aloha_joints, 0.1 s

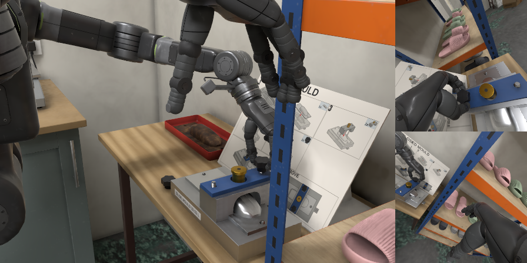R joints 102 109 -62 137 -82 87 -150, 251 -391 407, 0 0 -100, 100 0 0, 96, tips 15 -12 123, 21 106 124, 4 106 125, -13 107 122, -28 104 102. L joints 71 15 -84 74 81 -49 -14, 514 -61 134, 0 0 -100, -36 93 0, 29, tips 18 -25 124, 24 -69 125, 6 -68 125, -10 -43 55, -22 -42 51. Torso joints 377. Base. Camera 62 -744 524, 37 85 -37, 92 -40 -1
[1.246, 0.268, -1.469, 1.288, 1.415, -0.859, -0.245, 0.30, 0.018, -0.025, 0.124, 0.024, -0.069, 0.125, 0.006, -0.068, 0.125, -0.010, -0.043, 0.055, -0.022, -0.042, 0.051, 1.775, 1.896, -1.077, 2.396, -1.429, 1.517, -2.611, 1.00, 0.015, -0.012, 0.123, 0.021, 0.106, 0.124, 0.004, 0.106, 0.125, -0.013, 0.107, 0.122, -0.028, 0.104, 0.102, 0.377, 0.000, 0.000, 0.000]

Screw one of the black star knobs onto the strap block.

[1.245, 0.267, -1.470, 1.285, 1.414, -0.858, -0.249, 0.30, 0.019, -0.024, 0.124, 0.023, -0.070, 0.125, 0.005, -0.068, 0.125, -0.010, -0.044, 0.055, -0.021, -0.041, 0.052, 1.775, 1.895, -1.077, 2.396, -1.429, 1.517, -2.610, 1.00, 0.015, -0.012, 0.123, 0.021, 0.106, 0.124, 0.004, 0.106, 0.125, -0.013, 0.107, 0.122, -0.028, 0.104, 0.102, 0.377, 0.000, 0.000, 0.000]
